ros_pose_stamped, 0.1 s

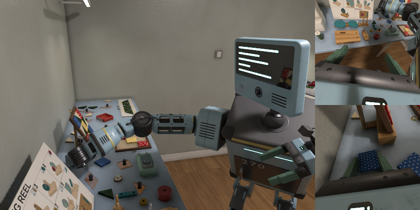R 434 -812 21, -48 -67 -57, -81 58 0, 56. L 391 18 249, 27 -80 -54, -94 -34 3, 110. Base. Camera 1061 41 637, -81 -50 -31, -53 85 0
right_pose: {position: {x: 0.4336, y: -0.8118, z: 0.0214}, orientation: {x: 0.405, y: -0.787, z: 0.214, w: 0.414}}
right_gripper: {position: 0.0561}
left_pose: {position: {x: 0.3914, y: 0.0181, z: 0.2486}, orientation: {x: 0.723, y: -0.498, z: 0.385, w: 0.285}}
left_gripper: {position: 0.1100}
base: {forward: 0.0000, left: 0.0000, turn_left: 0.000}

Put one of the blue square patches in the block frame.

right_pose: {position: {x: 0.4319, y: -0.8064, z: 0.0389}, orientation: {x: 0.410, y: -0.784, z: 0.217, w: 0.412}}
right_gripper: {position: 0.0511}
left_pose: {position: {x: 0.3913, y: 0.0181, z: 0.2486}, orientation: {x: 0.723, y: -0.498, z: 0.385, w: 0.285}}
base: {forward: -0.0001, left: -0.0002, turn_left: 0.000}
